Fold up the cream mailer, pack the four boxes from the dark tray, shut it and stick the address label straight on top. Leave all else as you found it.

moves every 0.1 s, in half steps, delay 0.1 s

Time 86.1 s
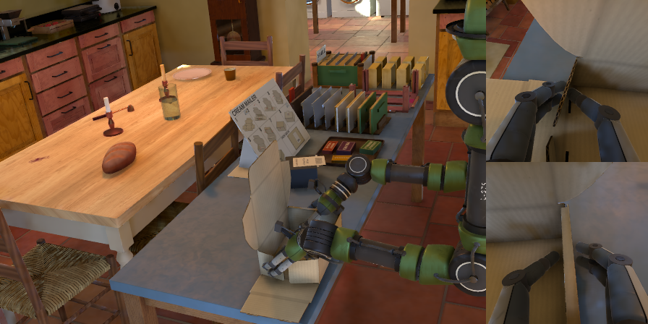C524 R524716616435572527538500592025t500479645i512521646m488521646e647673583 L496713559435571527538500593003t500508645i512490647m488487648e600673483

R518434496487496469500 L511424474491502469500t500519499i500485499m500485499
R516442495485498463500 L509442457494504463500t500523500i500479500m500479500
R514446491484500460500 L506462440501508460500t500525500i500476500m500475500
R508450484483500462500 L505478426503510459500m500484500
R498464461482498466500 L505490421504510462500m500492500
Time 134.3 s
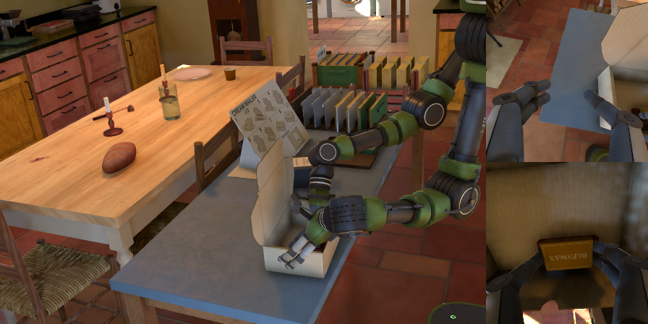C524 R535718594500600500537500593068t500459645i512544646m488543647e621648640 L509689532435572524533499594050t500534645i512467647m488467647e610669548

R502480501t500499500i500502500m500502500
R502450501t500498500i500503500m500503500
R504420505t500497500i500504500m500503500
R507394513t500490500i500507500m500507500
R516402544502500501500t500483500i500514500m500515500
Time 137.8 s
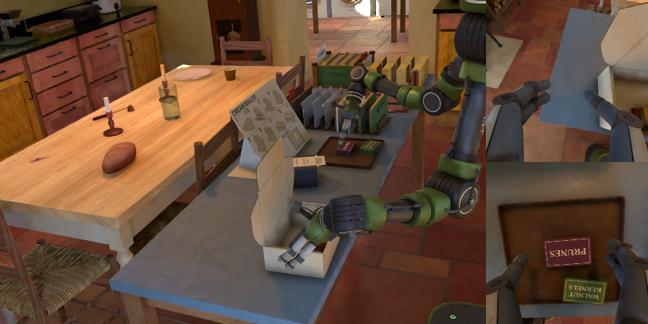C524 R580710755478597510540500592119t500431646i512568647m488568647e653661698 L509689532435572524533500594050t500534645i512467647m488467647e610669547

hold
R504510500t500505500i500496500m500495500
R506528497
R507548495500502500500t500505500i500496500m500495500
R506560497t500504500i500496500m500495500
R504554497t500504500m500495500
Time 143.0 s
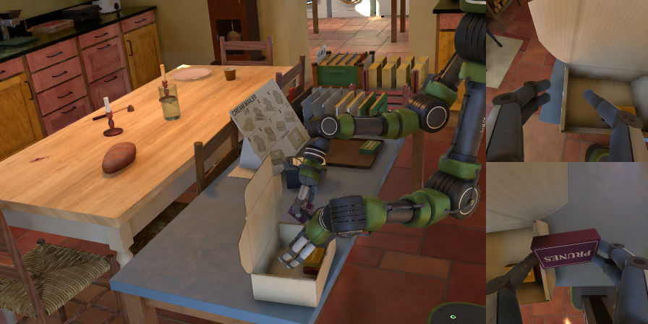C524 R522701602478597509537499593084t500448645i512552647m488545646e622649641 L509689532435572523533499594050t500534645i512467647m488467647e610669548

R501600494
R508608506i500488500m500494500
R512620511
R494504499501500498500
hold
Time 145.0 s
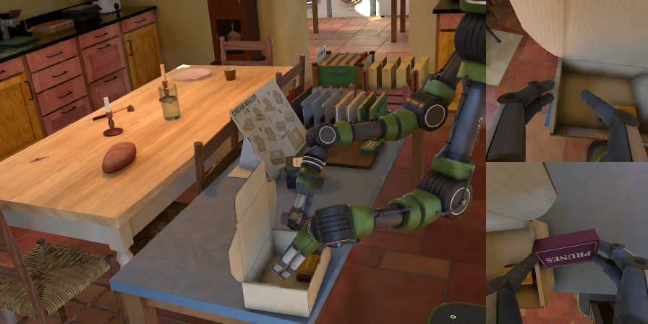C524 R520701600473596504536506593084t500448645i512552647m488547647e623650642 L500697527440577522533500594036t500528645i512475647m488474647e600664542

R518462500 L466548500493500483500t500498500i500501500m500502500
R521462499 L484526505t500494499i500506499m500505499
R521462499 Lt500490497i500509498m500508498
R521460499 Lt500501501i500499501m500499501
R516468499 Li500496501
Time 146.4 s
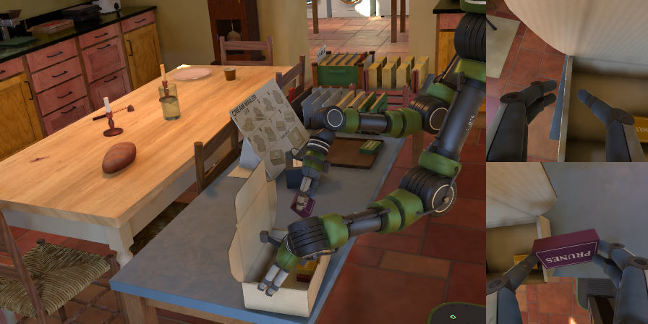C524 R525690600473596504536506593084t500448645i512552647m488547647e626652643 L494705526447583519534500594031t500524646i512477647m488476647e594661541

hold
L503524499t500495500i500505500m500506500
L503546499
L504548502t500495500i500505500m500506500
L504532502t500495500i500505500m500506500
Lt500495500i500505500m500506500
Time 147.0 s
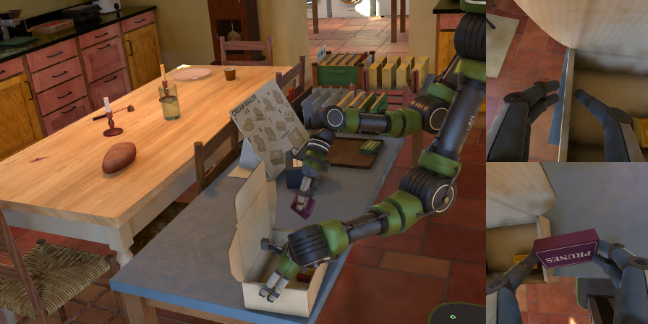C524 R525690600473596504536506593084t500448645i512552647m488547647e626653643 L494712526447583519534500594020t500519646i512481647m488482647e594661541

Lt500495500i500505500m500506500
Lt500495500i500505500m500506500
L502498501t500495500i500505500m500506500
Lt500499500i500505500m500506500
Li500505500m500501499
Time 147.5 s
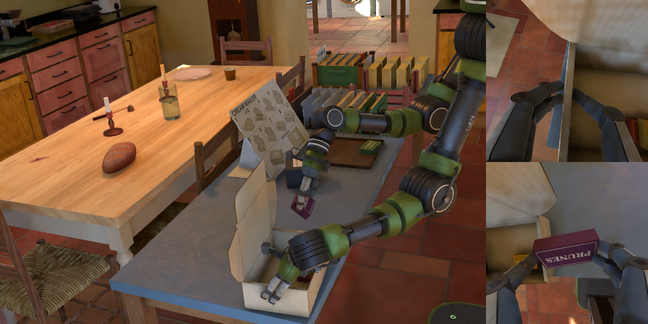C524 R525690600473596504536506593084t500448645i512552647m488547647e626653643 L494713526447583519534500594007t500513646i512489647m488489648e594661541

Lt500494498i500503499m500505498
Lt500485494i500508496m500511495
Lt500479489i500513493m500517492
L504498505t500478488i500515492m500518491
L509496522t500479489
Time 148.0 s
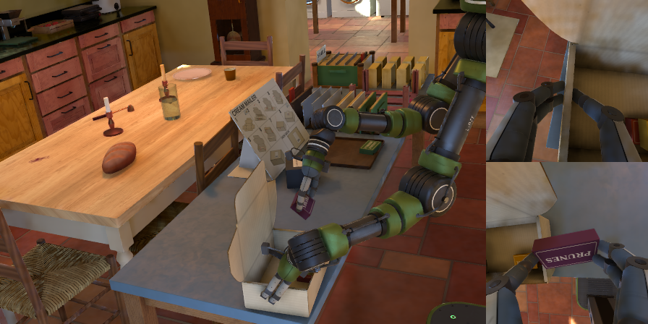C524 R525690600473596504536506593084t500448645i512552647m488547647e626653643 L494714526447583519534500594004t500511645i512490646m488490647e594661541

L516496544500502500500
L522496563500504500500
R504498502 L525496569500506500500
L524496571
L524498571502506501500
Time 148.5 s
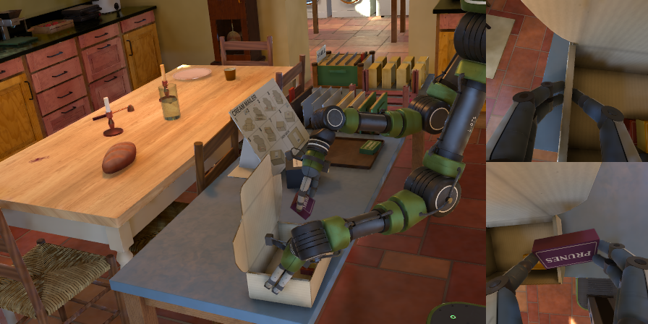C524 R525690600473596504536506593084t500448645i512552647m488547647e626653643 L498713538448583520536501593004t500511645i512490646m488490647e599665547

L523498573
L523498573502506501500
L525496574
L526496572500506500500
L524496571
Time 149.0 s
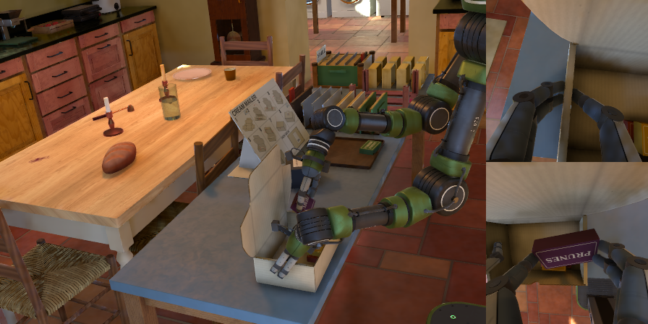C524 R525690600473596504536506593084t500448645i512552647m488547647e626653643 L502713554449583522539500592004t500511645i512490646m488490647e606668553

L524498571500506500500
L522498570
L522498566502506501500
L516496544
hold
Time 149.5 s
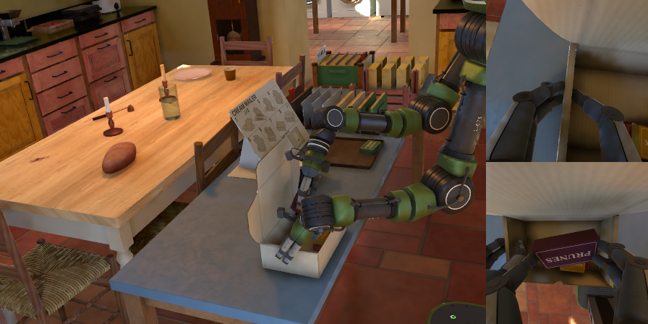C524 R525690600473596504536506593084t500448645i512552647m488547647e626652643 L507713568450583523543500590004t500511645i512490646m488490647e612670558

L503496506
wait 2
Lt500490496i500508497m500510496
Lt500499500i500501500m500501500
Lt500501500i500499500m500499500
Lt500502500i500497500m500497500
Lt500503499i500496499m500497499
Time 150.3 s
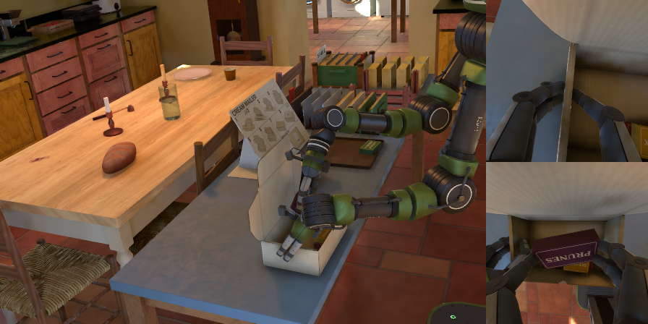C524 R525690600473596504536506593084t500448645i512552647m488547647e626652643 L507713569449583524543500590008t500513646i512489647m488488648e612670558

Lt500508499i500492499m500491499
Lt500510500i500491500m500490500
Lt500507501i500492501m500492500
hold
Lt500501500
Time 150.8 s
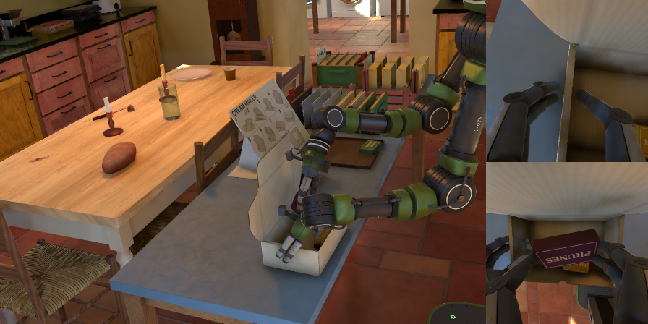C524 R525690600473596504536506593084t500448645i512552647m488547647e626652643 L507713569449583524543500590027t500523646i512479646m488478647e612670558

L510486498
L522464493501500503500
L531440480502500505500
L534422468503500508500
R503506504500504500500 L522420444503500511500
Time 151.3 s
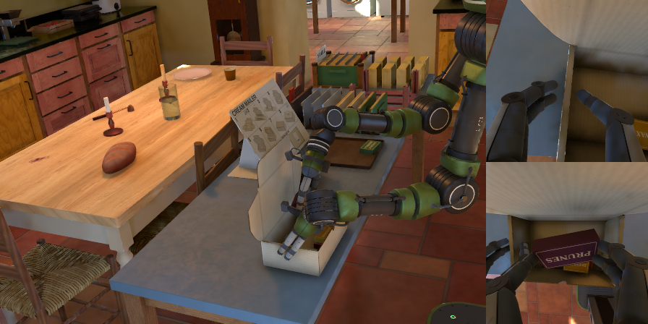C524 R525690600473596504536506593084t500448645i512552647m488547647e626652643 L510707567448582525543500590029t500523645i512478647m488477647e616671558

R502524505500512500500 L500432417505498512500
R498542508500518500500 L478446394506496514500
R497552510502520501500 L467452382505494516500
R497552510502518501500 L468458387505494516500
R503552508499514502500 L473462403504496513500
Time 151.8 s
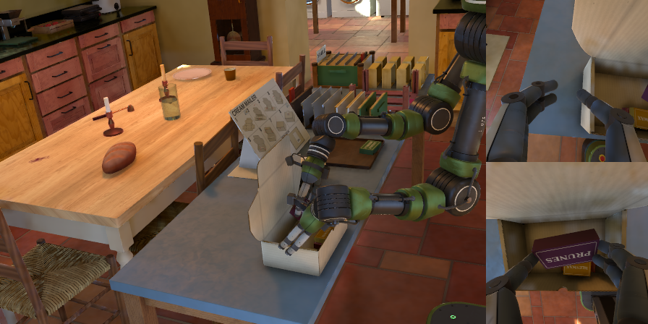C524 R524698601474596507545505589084t500448645i512552647m488547647e628653642 L507693547439575526541501591029t500523645i512478647m488477647e610669551

R504552505499510502500 L484472431
R507554504 L492482464502498505500
R505552503
R506548501 L501496498
R504540502
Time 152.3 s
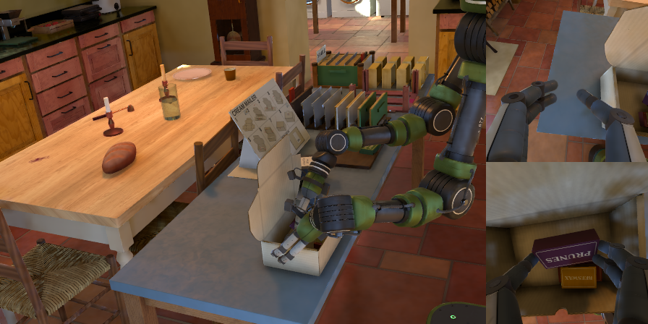C524 R524710602474596509550506586084t500448645i512552647m488547647e629654643 L504689535435571527539501592029t500523645i512478647m488477647e607667547

R502530501
R498520504
R493512505
R492510507
R489512508
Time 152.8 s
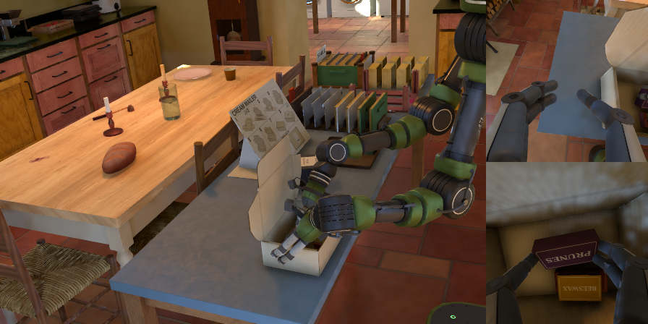C524 R523715602474596509550505586084t500448645i512552647m488547646e627653642 L504689535435571527539501592029t500523645i512478647m488477647e607667547

R492512507
R495512506
hold
hold
hold
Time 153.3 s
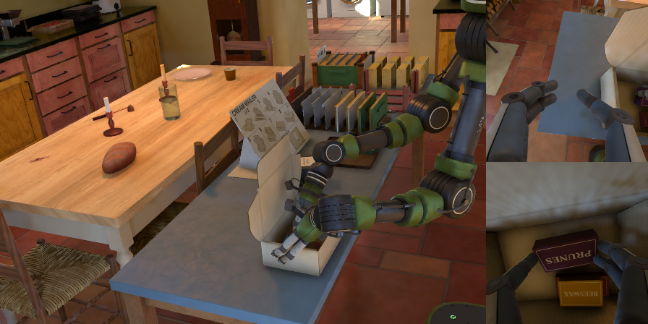C524 R522716603475596510550504586085t500448645i512552647m488548645e625652642 L504689535435571527539501592029t500523645i512478647m488477647e607667547

R503506504t500508500i500491500m500494501
R503502504t500503500i500497500m500498500
Rt500499500i500501500m500501500
R504496502t500498500i500502500m500503500 L502498501
R504472502t500497500i500503500m500504500
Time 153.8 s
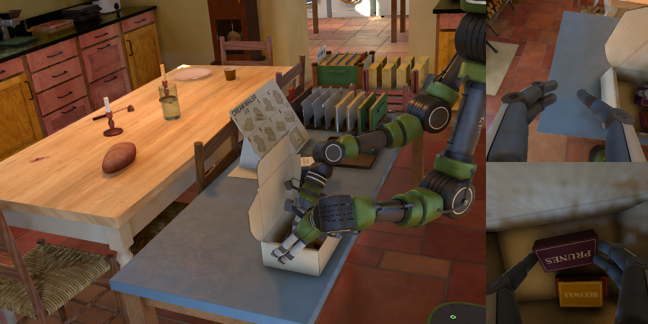C524 R522716603475596509550505586087t500446645i512554647m488548645e626652642 L504689535435571527539501592029t500523645i512478647m488477647e607667547

R504440500t500496500i500505500m500505500
R504406505t500489500i500512500m500514501
R512394515t500488500i500512500m500515501
R531416554501502498500t500492500i500507500m500511501
R552450592
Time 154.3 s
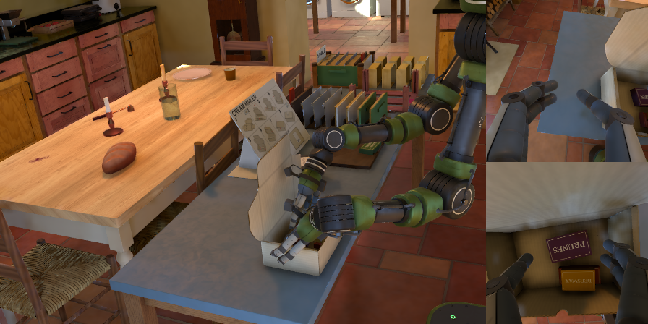C524 R523701605474596508550506586113t500435645i512566647m488564646e629655644 L504689535435571527539501592029t500523645i512478647m488477647e607667547

R567478623503502499500
R574490635503502499500
R577496639
R576498636504502497500
R576498636504504497500
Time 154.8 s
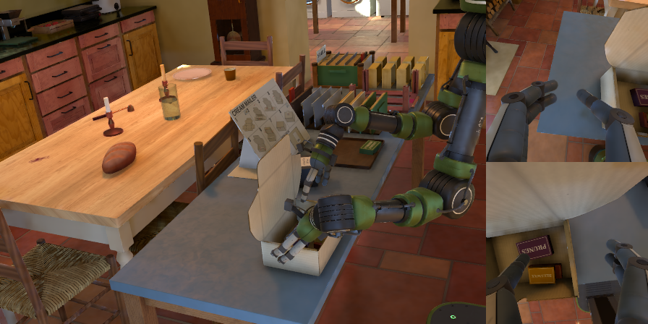C524 R537696631474596510551505586116t500433645i512566647m488566646e644665656 L504689535435571527539501592029t500523645i512478647m488477647e607667547

R574498635
R575500638504504497500
R576500636
R576498636505502498500
R574498635
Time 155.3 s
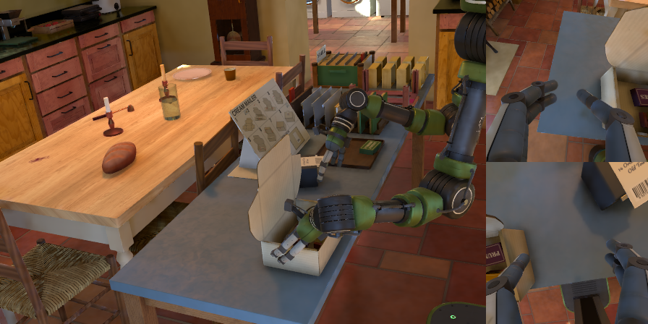C524 R553696660476596512553503585116t500433645i512566647m488566646e659670664 L504689535435571527539501592029t500523645i512478647m488477647e607667547

R574498635504502497500
R574498635504504497500
R576498636
R576498636
R576498636503502499500
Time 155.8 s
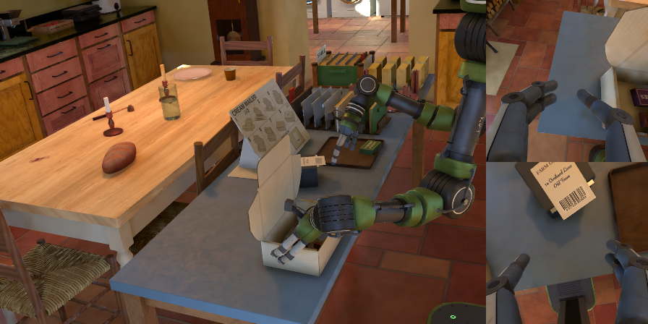C524 R569696690477596515554500584116t500433645i512566647m488566646e668672668 L504689535435571527539501592029t500523645i512478647m488477647e607667547

R573498637504502497500
R573498637504504497500
R573498637504504497500
R574498635
R574498635504502497500
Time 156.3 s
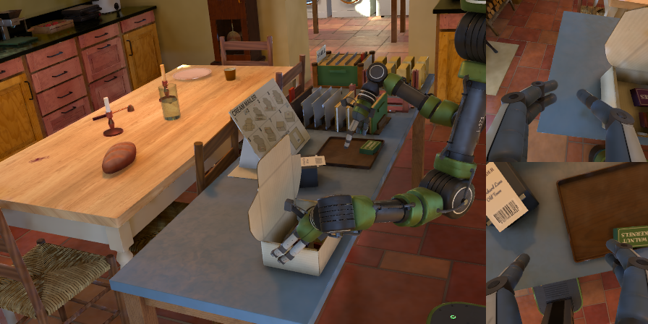C524 R585695719478596517556499583116t500433645i512566647m488566646e669671673 L504689535435571527539501592029t500523645i512478647m488477647e606667546

R574498635504502497500
R573502632504502497500
R568518621502502496500
R558538602498500495500
R538558567493498492500
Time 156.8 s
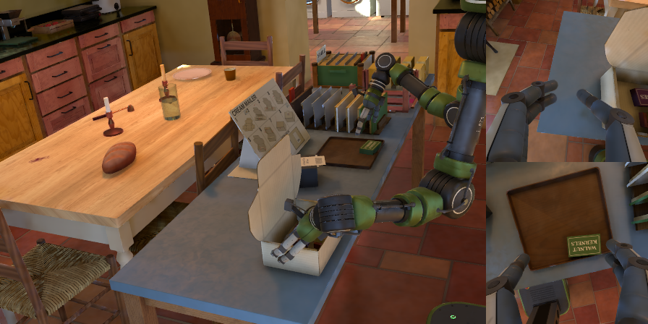C524 R601697747479596518557497582116t500433645i512566647m488566646e667669685 L504689535435571527539501592029t500523645i512478647m488477647e607667547

R518568534491496491500
R506552510
hold
hold
hold
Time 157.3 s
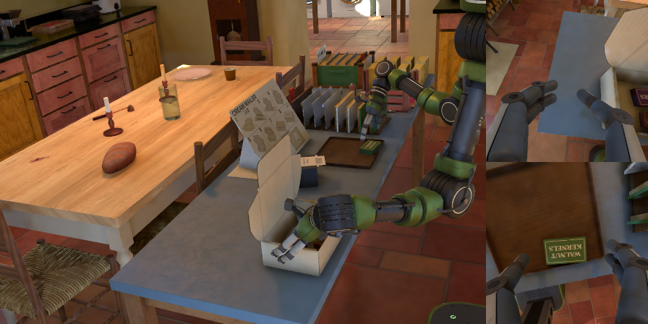C524 R604707754483598513555498584116t500433645i512566647m488566646e666668688 L504689536435571527539501592029t500523645i512478647m488477647e607667547

hold
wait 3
R501500498
hold
hold
hold
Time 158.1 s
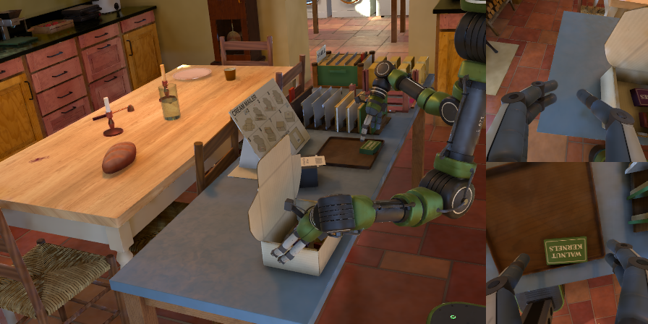C524 R604708753483598513555498583116t500433645i512566647m488566646e666668688 L504689535435571527539501592029t500523645i512478647m488477647e607667547

R506520497t500506500i500496500m500495500
R512540495501502503500i500495500
R512558495t500506500m500495500
R507560499t500506500i500496500m500495500
R503544499t500506500i500496500m500495500
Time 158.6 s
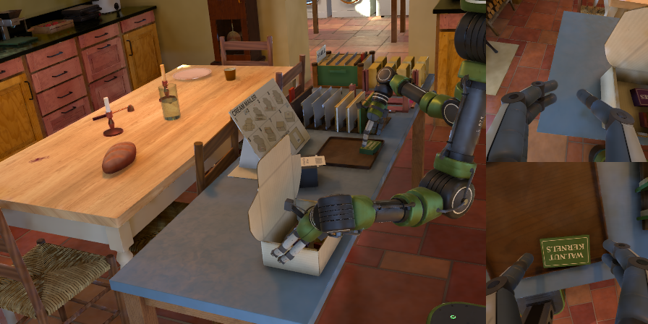C524 R605716753482597514556498583103t500441645i512561647m488560646e668669686 L504689535435571527539501592029t500523645i512478647m488477647e607667547

Rt500506500i500496500m500495500
Rt500506500i500496500m500495500
Rt500506500i500496500m500495500
Rt500506500i500495500m500495500
Rt500506500i500495500m500495500
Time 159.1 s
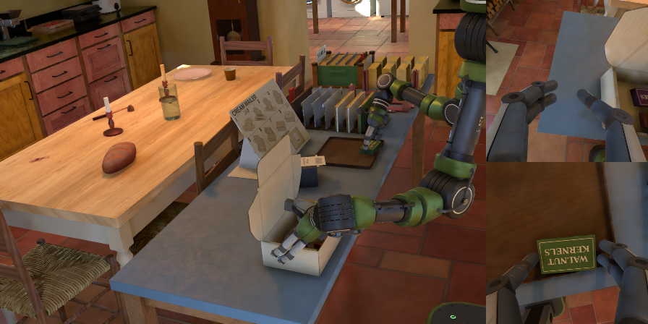C524 R605719753482597514556498583088t500449645i512555647m488553646e668669685 L504689535435571527539501592029t500523645i512478647m488477647e607667547

Rt500501500i500495500m500499500
Ri500495500
Ri500495500
Ri500495500
Ri500495500
R502498501i500495500
R502492501i500495500
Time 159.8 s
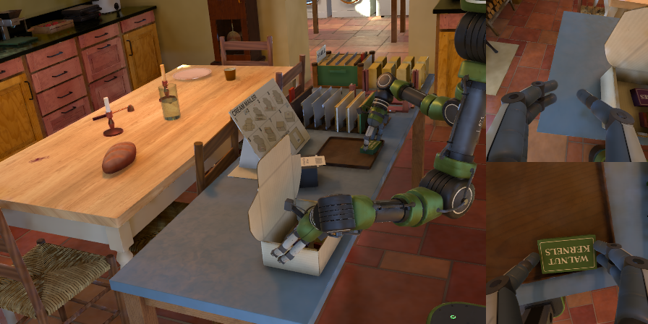C524 R605719753482597514556498583083t500449645i512546647m488553646e668669685 L504689535435571527539501592029t500523645i512478647m488477647e607667547

R502482501i500495500
R501462498i500495500
R501446498i500495500
R501454498i500495500
Ri500495500
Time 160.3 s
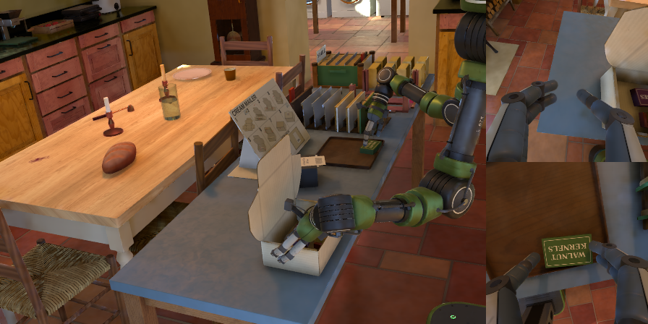C524 R605711753482597514556498583079t500450645i512539647m488553646e668669686 L504689535435571527539501592029t500523645i512478647m488477647e607667547

R503492499i500495500
Ri500495500
Ri500495500
Ri500495500
Ri500495500
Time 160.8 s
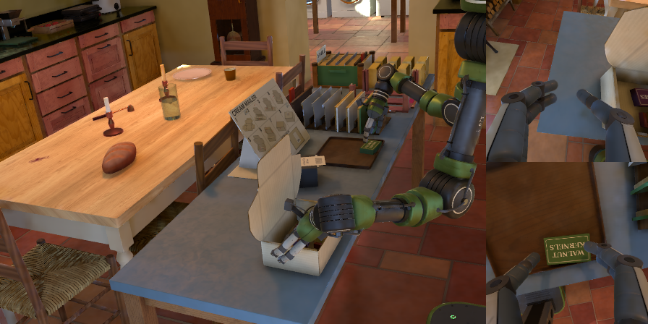C524 R605710753482597514556498583075t500450645i512532647m488552646e668669686 L504689535435571527539501592029t500523645i512478647m488477647e607667547

Ri500495500
Ri500495500
Ri500495500
Ri500495500
Ri500495500
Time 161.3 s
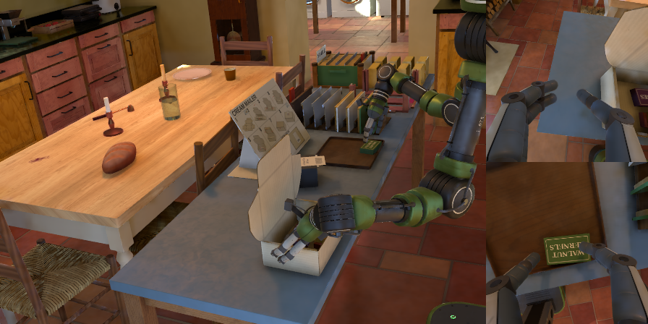C524 R605710753482597514556498583072t500450645i512525647m488552646e668669686 L504689535435571527539501592029t500523645i512478647m488477647e607667547

Ri500495500
Ri500495500
Ri500495500
Ri500495500
Ri500495500
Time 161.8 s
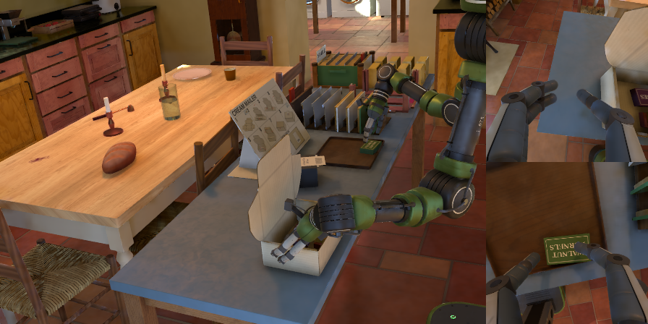C524 R605710753482597514556498583068t500450645i512518647m488552646e668669686 L504689535435571527539501592029t500523645i512478647m488477647e607667547

Ri500495500
Ri500495500
Ri500495500
Ri500495500
Ri500495500
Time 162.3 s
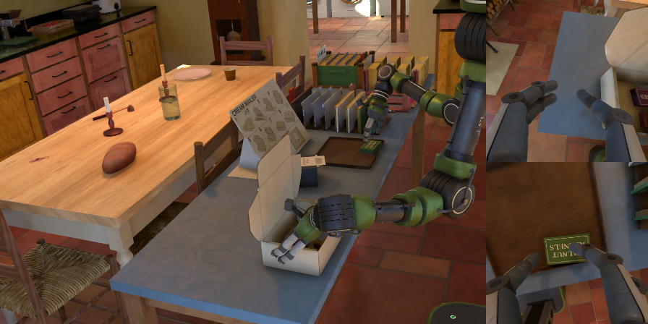C524 R605710753482597514556498583065t500450645i512511647m488552646e668669686 L504689535435571527539501592029t500523645i512478647m488477647e607667547

Ri500495500
Rt500502500i500499499m500499500
Rt500506500i500498498m500495500
Rt500504500i500497500m500496500
Rt500506501m500494501
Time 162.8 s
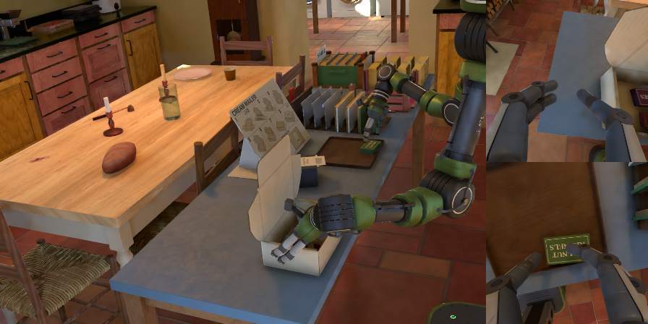C524 R605710753482597514556498583057t500454645i512506646m488549646e668669686 L504689535435571527539501592029t500523645i512478647m488477647e607667547

Rt500506500m500494500
hold
Rt500505500m500495500
Rt500505500m500495500
Rt500505500m500495500
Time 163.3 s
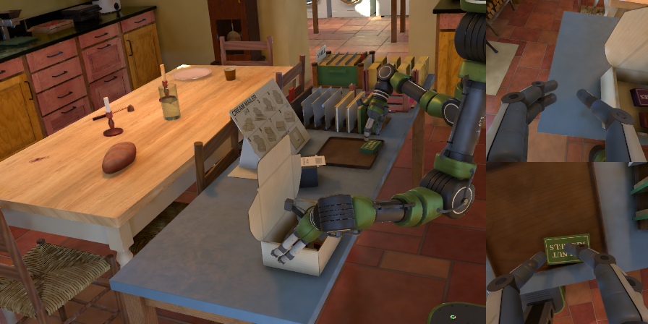C524 R605710753482597514556498583044t500461645i512504647m488542647e668669686 L504689535435571527539501592029t500523645i512478647m488477647e607667547

Rt500505500m500495500
Rt500505500m500495500
Rt500505500m500495500
Rt500505500m500495500
Rt500505500m500495500
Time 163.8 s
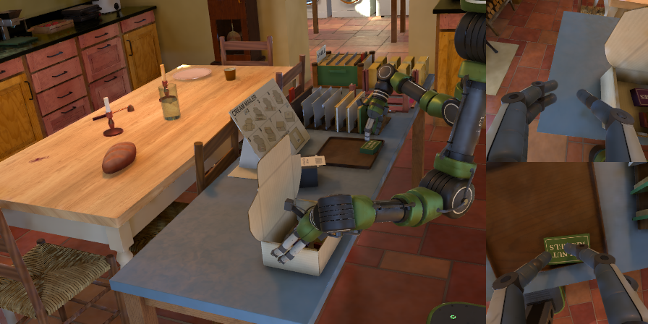C524 R605710753482597514556498583033t500469645i512504647m488535647e668669686 L504689535435571527539501592029t500523645i512478647m488477647e607667547

Rt500505500m500495500
Rt500505500m500495500
Rt500505500m500495500
Rt500500501i500512501m500495500
Rt500490500i500525500m500504500
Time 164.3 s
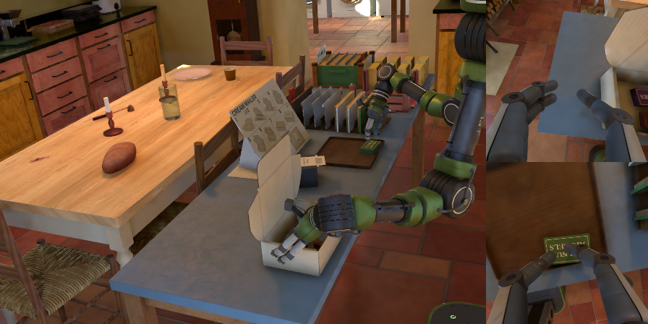C524 R605710753482597514556498583024t500475646i512506647m488528647e668669686 L504689535435571527539501592029t500523645i512478647m488477647e607667547

R502500501t500481500i500531500m500514500
Rt500476500i500533500m500523500
R501500503t500474500i500535500m500527500
R501500503499500497500t500480499i500527499m500521499
Rt500488499
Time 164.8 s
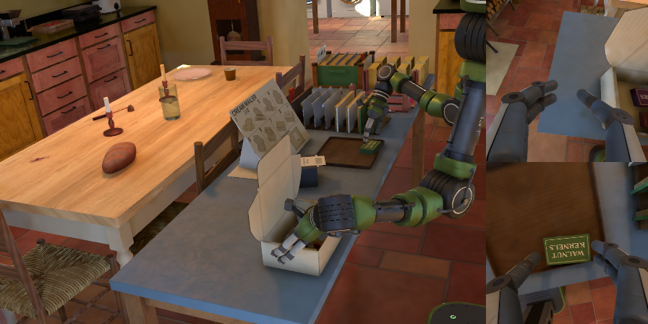C524 R605711753483598514556498583095t500443646i512554648m488556647e667669686 L504689535435571527539501592029t500523645i512478647m488477647e607667547

R502500501
R502500501498498499500m500502500
hold
hold
R504500502499500497500
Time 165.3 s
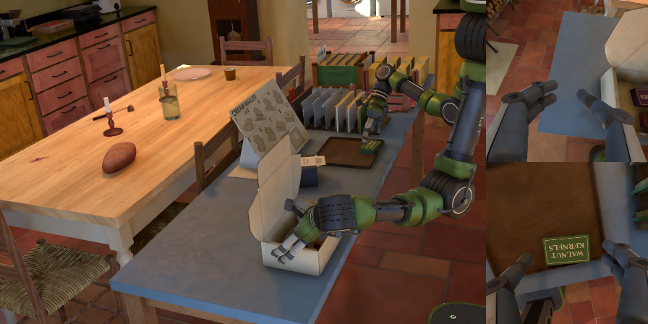C524 R605711753484598513555498583105t500438645i512561647m488561646e667668687 L504689535435571527539501592029t500523645i512478647m488477647e607667547

hold
hold
hold
R502500501498500499500
R502502501
R502502501498498499500
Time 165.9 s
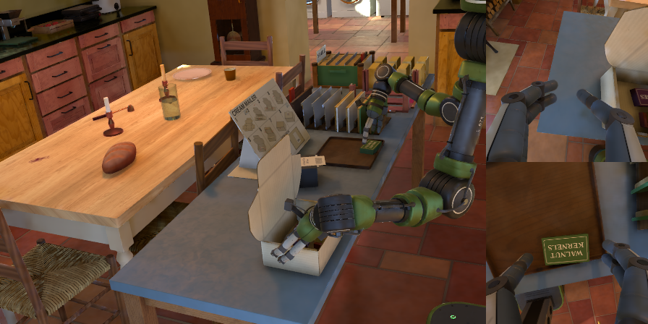C524 R605711754485598512555498583105t500438645i512561647m488561646e666668688 L504689535435571527539501592029t500523645i512478647m488477647e607667547

hold
hold
R502500501499500497500
hold
hold
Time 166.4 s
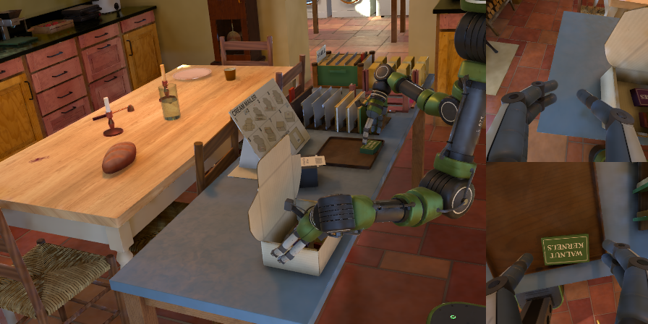C524 R605711754486598511554498584105t500438645i512561647m488561646e666668689 L504689535435571527539501592029t500523645i512478647m488477647e607667547

hold
R502516501
R504532502500502500500
R504538502
R504532502
